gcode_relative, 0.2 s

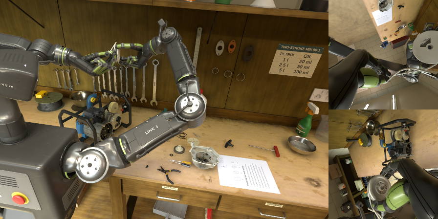R 419 -169 549, -25 97 -1, 55 13 -83, 61, tips 14 6 124, 24 82 125, 6 82 125, -10 43 56, -22 41 51. L 299 -188 578, 32 -83 46, 6 50 86, 0, tips 15 -42 126, 24 -50 126, 6 -48 125, -10 -42 57, -22 -41 52. Camera -355 -447 770, 86 9 -50, 14 -99 7

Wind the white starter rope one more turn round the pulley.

T1 G91 G1 X0.0 Y0.0 Z0.0 A0.0 B0.0 C0.0 S46.0
T2 G91 G1 X5.2 Y-12.9 Z-19.8 A2.3 B-9.1 C-0.3 S0.0
